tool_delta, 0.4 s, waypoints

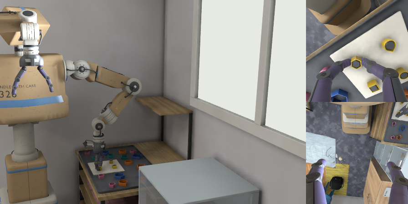R -487 268 1426, 0 100 0, 90 0 43, 126, tips 0 -74 146, 0 74 147. L -279 751 1786, 0 100 0, 16 0 99, 18, tips 0 16 146, 0 -19 146. Base. Camera 781, 0 21 98, 100 -1 0

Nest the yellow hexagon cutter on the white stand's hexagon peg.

R500500500500500500500 L500500500500500500507t500505500i500495500 B500500500
